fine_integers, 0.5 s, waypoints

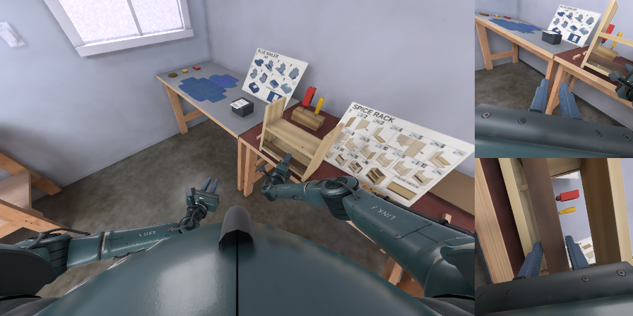R 612 -246 847, 86 -51 0, 0 0 100, 40. L 464 102 878, 95 -24 -19, -25 -97 0, 20. Base. Head 0 49. Camera 108 0 1431, 66 0 -75, 0 -100 0
61205,-24583,84749,14183,8013,8045,4028,46366,10159,87828,22871,-2891,18898,1979,0,0,0,-6,8502

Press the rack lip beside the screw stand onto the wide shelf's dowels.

59124,-23268,86457,14181,8012,8049,4028,46359,10162,87831,22870,-2890,18900,1979,-12,1,-1,-12,8489
